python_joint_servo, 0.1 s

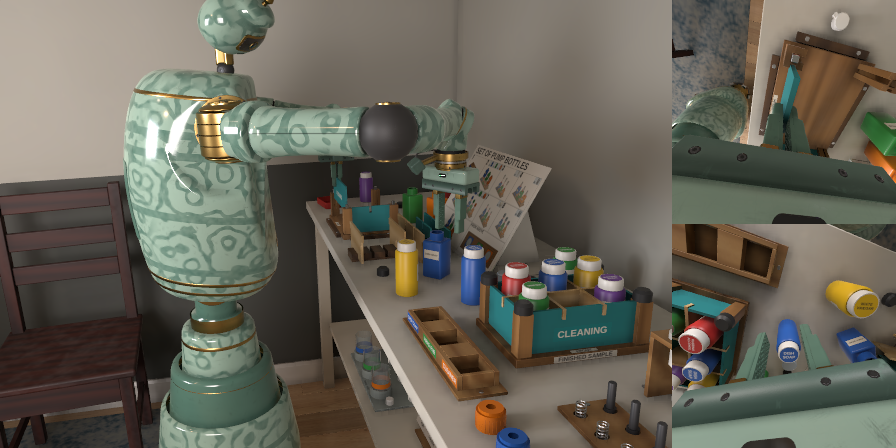R joints 99 44 -95 99 124 -105 59, 498 -216 992, 0 0 -100, -50 86 0, 40. L joints 67 87 -69 97 117 -97 -51, 394 533 943, 0 0 -100, 100 0 0, 5. Torso joints 326. Base. Camera 79 -1315 1325, 16 95 -27, 98 -17 -4
right.servo_j([1.733, 0.762, -1.649, 1.734, 2.165, -1.832, 1.021])
right.gripper.move(0.040)
left.servo_j([1.170, 1.520, -1.206, 1.686, 2.044, -1.695, -0.887])
left.gripper.move(0.005)
torso.move(0.326)
base.move(0.000, 0.000, 0.000)

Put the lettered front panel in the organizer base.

right.servo_j([1.733, 0.762, -1.650, 1.734, 2.165, -1.832, 1.022])
left.servo_j([1.117, 1.498, -1.233, 1.661, 1.983, -1.590, -0.933])
left.gripper.move(0.000)
